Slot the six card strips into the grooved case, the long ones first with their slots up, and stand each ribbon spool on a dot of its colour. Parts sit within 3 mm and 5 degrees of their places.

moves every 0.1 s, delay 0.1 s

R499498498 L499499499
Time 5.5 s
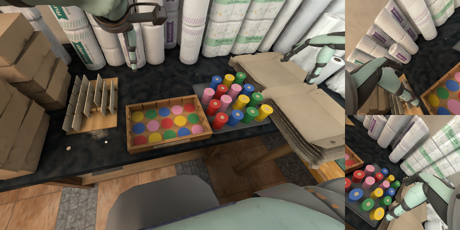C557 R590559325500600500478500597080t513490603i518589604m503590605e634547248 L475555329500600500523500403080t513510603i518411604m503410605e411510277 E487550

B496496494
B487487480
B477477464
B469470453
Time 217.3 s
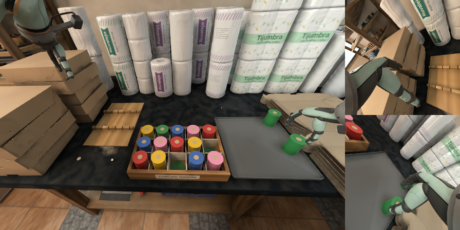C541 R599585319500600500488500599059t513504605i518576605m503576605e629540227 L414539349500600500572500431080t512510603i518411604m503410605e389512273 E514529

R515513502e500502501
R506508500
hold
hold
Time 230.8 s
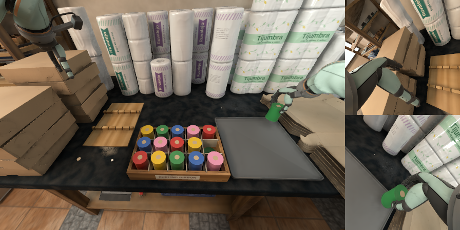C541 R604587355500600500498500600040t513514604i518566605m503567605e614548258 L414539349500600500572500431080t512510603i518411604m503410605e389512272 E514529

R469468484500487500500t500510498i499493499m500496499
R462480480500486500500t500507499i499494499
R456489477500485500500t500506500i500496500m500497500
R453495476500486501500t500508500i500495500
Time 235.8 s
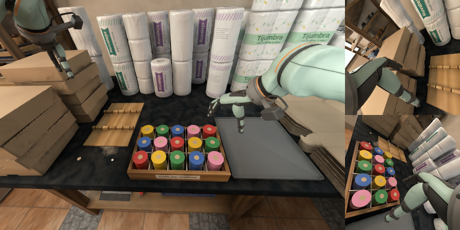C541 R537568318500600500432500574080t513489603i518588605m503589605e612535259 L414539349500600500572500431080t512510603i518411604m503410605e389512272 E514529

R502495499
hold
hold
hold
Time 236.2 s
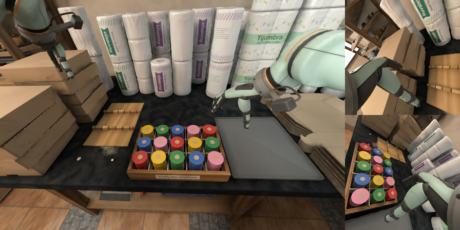C541 R537566318500600500432500574080t513489603i518587605m503589605e612535258 L414539349500600500572500431080t512510603i518411604m503410605e389512272 E514529

hold
hold
hold
hold
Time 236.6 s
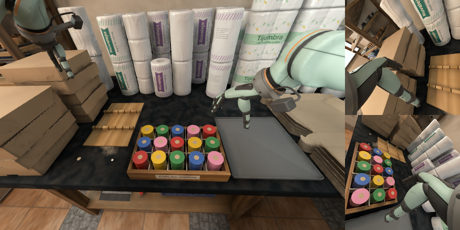C541 R537566318500600500432500574080t513489603i518587605m503589605e612535258 L414539349500600500572500431080t512510603i518411604m503410605e389512272 E514529

hold
hold
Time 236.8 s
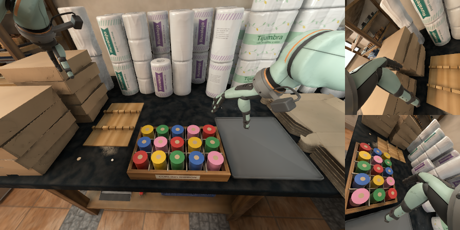C541 R537566318500600500432500574080t513489603i518587605m503589605e612535258 L414539349500600500572500431080t512510603i518411604m503410605e389512272 E514529

hold
hold
hold
hold
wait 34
done
